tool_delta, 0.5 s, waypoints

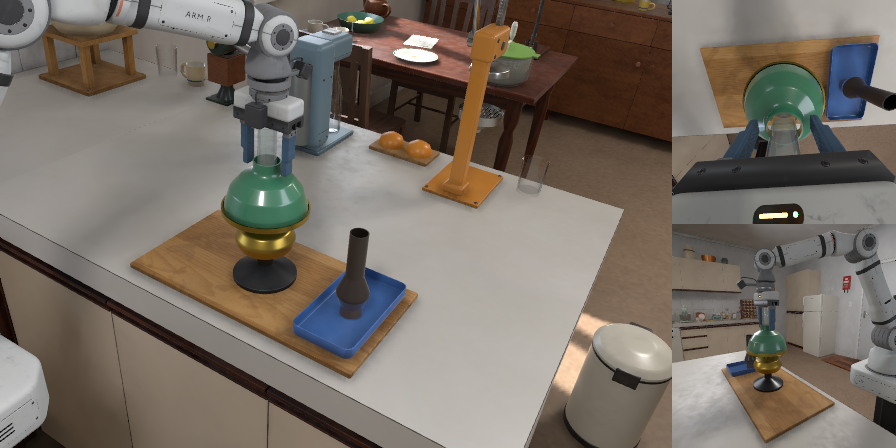R -83 479 949, 0 100 -1, 86 0 -50, 70. Base. Camera 734, 4 53 85, 100 -8 0

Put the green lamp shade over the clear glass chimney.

R499500432500500500540
